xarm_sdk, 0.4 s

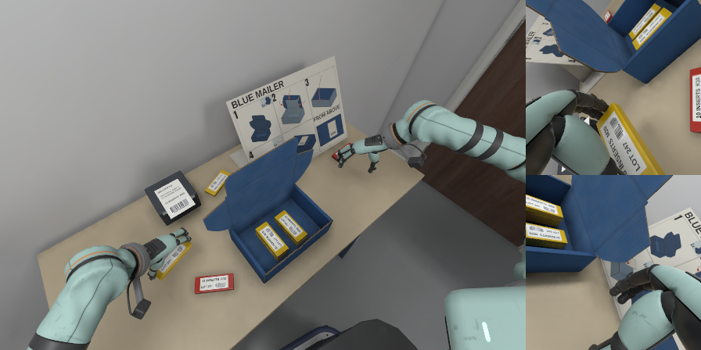R 502 -254 153, 0 0 -100, 68 73 0, 68, tips 13 -1 105, 18 79 106, 3 79 105. L 495 275 117, 15 8 -99, -49 87 -1, 81, tips 13 15 101, 18 -93 102, 4 -93 104. Base. Camera 225 163 695, 54 -26 -80, -44 -90 -1
right.set_servo_cartesian([502.1, -253.6, 153.1, -180.0, -0.2, 137.2])
right.set_gripper_position(714)
right.move_thumb(12.5, -1.0, 104.6)
right.move_index(18.0, 79.3, 105.6)
right.move_middle(3.2, 79.3, 105.0)
left.set_servo_cartesian([495.4, 275.3, 117.0, -179.6, 9.5, -150.3])
left.set_gripper_position(850)
left.move_thumb(13.2, 15.4, 100.9)
left.move_index(17.9, -93.0, 101.6)
left.move_middle(3.6, -92.5, 104.4)
base.move(0.0, 0.0, 0.0)

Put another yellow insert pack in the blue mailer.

right.set_servo_cartesian([501.7, -254.3, 153.1, -180.0, -0.2, 137.2])
right.set_gripper_position(716)
right.move_index(18.0, 79.0, 105.4)
right.move_middle(3.2, 79.5, 105.0)
left.set_servo_cartesian([416.3, 208.1, 126.7, -180.4, 8.5, -136.1])
left.move_thumb(11.2, 4.4, 102.9)
left.move_index(17.8, -83.4, 104.5)
left.move_middle(3.7, -82.5, 106.1)
